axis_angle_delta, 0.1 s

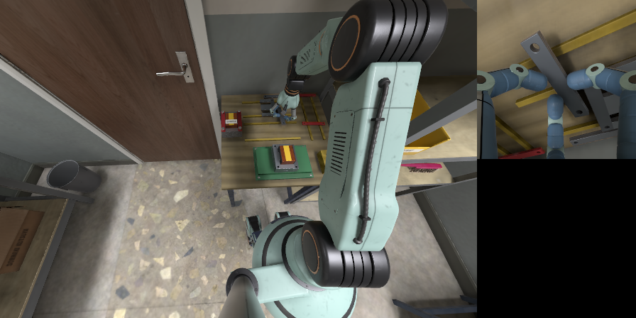R 522 -81 872, 0 0 -100, 87 50 0, 22, tips 0 -19 131, 18 10 133, -15 7 131. Base. Camera 33 202 1492, 42 -6 -91, -13 -99 0

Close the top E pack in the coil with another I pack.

position: -0.5 -1.0 -0.6; rotation: 0.00 0.00 -1.00 3.5; gripper: 0.7; thumb: 0.0 0.1 -0.1; index: -0.5 -0.3 -0.3; middle: 0.2 0.1 -0.2
base: 0.0 0.0 0.0
